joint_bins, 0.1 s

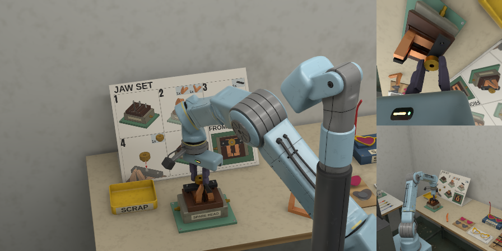R joints -42 43 -25 81 0 71 41, 581 276 926, -1 0 -100, 74 67 -1, 27. Torso joints 465. Base. Camera -777 531 1877, 85 -15 -50, -20 -98 -4

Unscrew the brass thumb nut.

133 126 137 129 121 127 89 0 128 128 128 128
